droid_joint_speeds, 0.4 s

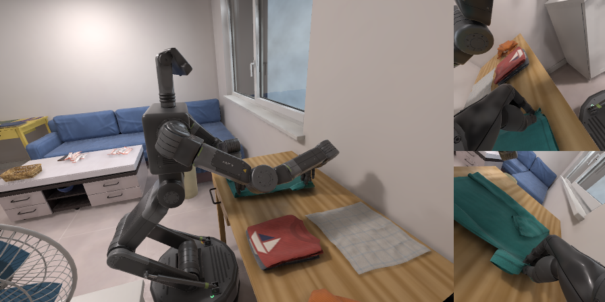R joints 62 16 -32 52 71 -90 -72, 590 -145 824, 0 0 -100, 2 100 0, 0, tips 13 39 125, 21 52 126, 3 52 126, -12 47 121, -28 49 109. L joints 44 15 -70 119 45 -76 1, 277 -98 800, 0 0 -100, -11 99 0, 0, tips 15 -40 125, 17 -53 126, 6 -45 63, -10 -43 56, -22 -42 51. Torso joints 258. Base. Camera 89 -903 1362, 16 91 -39, 98 -21 -7

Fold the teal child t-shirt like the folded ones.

[0.04, -0.09, -0.01, 0.17, -0.06, -0.01, 0.31, 1.00, 0.000, 0.000, 0.000, 0.000, 0.000, 0.000, 0.000, 0.000, 0.000, 0.000, 0.000, 0.000, 0.000, 0.000, 0.000, 0.01, 0.06, 0.03, 0.06, 0.05, -0.02, 0.00, 0.99, 0.000, 0.000, 0.000, 0.000, 0.000, 0.000, 0.000, 0.000, 0.000, 0.000, 0.000, 0.000, 0.000, 0.000, 0.000, 0.000, 0.000, 0.000, 0.000]
